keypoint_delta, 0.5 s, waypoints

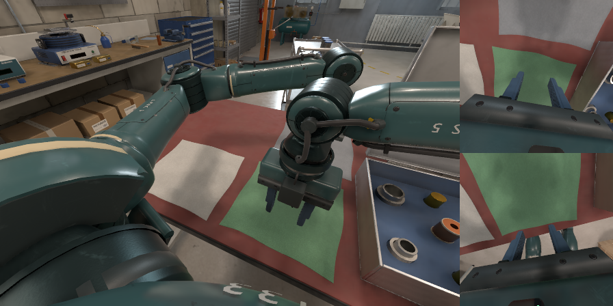R 105 310 199, 0 100 1, 88 0 -48, 49. L 200 310 366, -1 100 0, 87 1 -49, 50. Base. Head 43 40. Camera 414, 0 64 77, 100 0 0

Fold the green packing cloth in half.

R497590503500500501500500501 L499590505 B500500500 E500500
